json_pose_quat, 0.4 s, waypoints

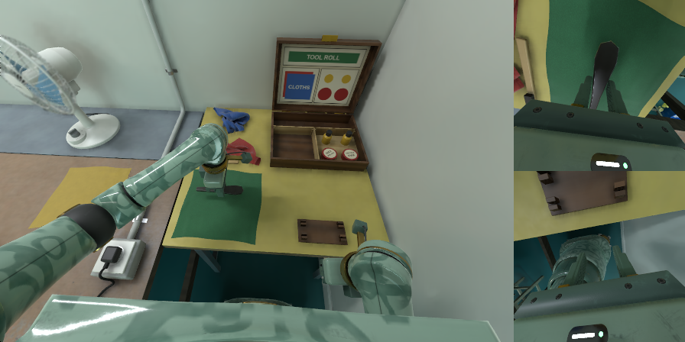R 232 -185 828, 16 0 -99, 4 -100 0, 48. L 453 131 829, -1 0 -100, -100 -1 1, 27. Base. Head 3 54. Camera 133 4 1380, 58 3 -81, 5 -100 0
{"right": {"position": [0.232, -0.185, 0.828], "rotation": [0.000, -0.997, -0.022, -0.080], "gripper": 0.048}, "left": {"position": [0.453, 0.131, 0.829], "rotation": [0.002, 0.712, -0.702, -0.005], "gripper": 0.027}, "base": [0.000, 0.000, 0.000], "head": [0.051, 0.949]}

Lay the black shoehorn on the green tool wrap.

{"right": {"position": [0.304, -0.170, 0.850], "rotation": [0.009, -0.985, -0.074, -0.156], "gripper": 0.041}, "left": {"position": [0.457, 0.126, 0.811], "rotation": [0.002, 0.702, -0.713, -0.006], "gripper": 0.023}, "head": [0.053, 0.949]}
